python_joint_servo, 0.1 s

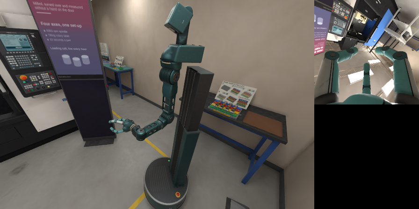R joints -35 -10 104 -90 -91 -4, 478 3 219, 96 -28 0, 28 96 0, 51, tips 0 -34 153, 29 17 153, -29 17 153. Torso joints 824. Base. Camera 278 695 775, -16 -85 -50, -99 16 4
arm.servo_j([-0.607, -0.174, 1.811, -1.574, -1.593, -0.064])
arm.gripper.move(0.051)
arm.move_thumb(0.000, -0.034, 0.153)
arm.move_index(0.029, 0.017, 0.153)
arm.move_middle(-0.029, 0.017, 0.153)
torso.move(0.824)
base.move(0.000, 0.000, 0.000)

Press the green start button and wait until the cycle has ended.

arm.servo_j([-0.608, -0.177, 1.813, -1.574, -1.594, -0.064])
base.move(0.062, -0.001, -0.036)
